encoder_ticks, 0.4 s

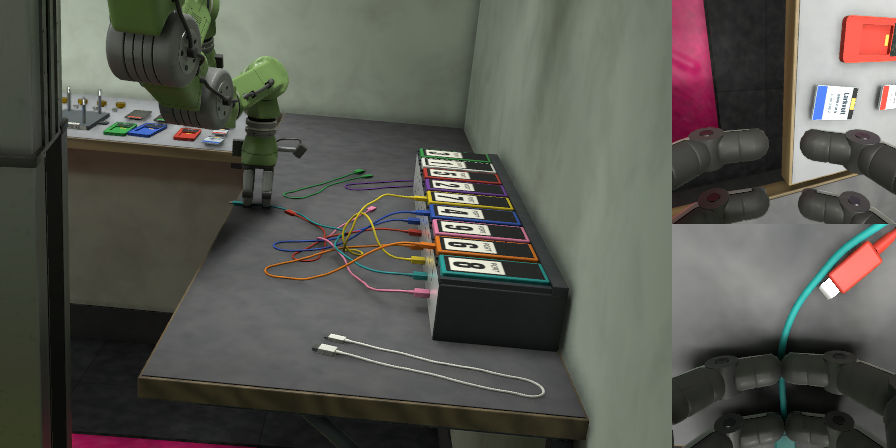R joints -68 18 28 47 142 115 -56, 275 272 -1, 0 0 -100, -8 -100 0, 0, tips 18 -8 131, 18 6 131, -18 8 130, -18 -8 130. L joints 81 -26 72 66 146 107 -34, 158 662 124, 7 40 -92, 15 90 40, 16, tips 19 15 130, 18 -16 130, -18 -16 130, -18 16 130. Torso joints 746. Base. Camera 190 -1385 523, 14 94 -31, 99 -12 8
1279,2258,2367,2587,3660,3355,1414,0,18,-8,131,18,6,131,-18,8,130,-18,-8,130,2965,1747,2870,2801,3712,3265,1657,16,19,15,130,18,-16,130,-18,-16,130,-18,16,130,746,0,0,2048

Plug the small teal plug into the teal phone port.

1279,2243,2404,2598,3633,3404,1386,0,18,-3,128,18,-1,126,-18,1,127,-18,-2,127,2965,1747,2871,2802,3712,3265,1657,16,19,15,130,18,-16,130,-18,-16,131,-18,17,130,746,0,0,2048
